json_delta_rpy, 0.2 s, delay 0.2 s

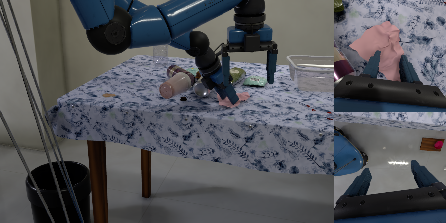R 529 -286 908, 10 3 -99, 86 -50 7, 94. L 676 -33 769, 59 0 -81, 0 -100 0, 45. Camera -62 -963 1145, 45 82 -34, 88 -48 1

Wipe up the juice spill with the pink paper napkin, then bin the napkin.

{"right": {"position": {"x": 0.2, "y": -0.5, "z": 0.0}}, "left": {"position": {"x": 0.4, "y": -0.5, "z": 0.0}, "grip": 0.38}}
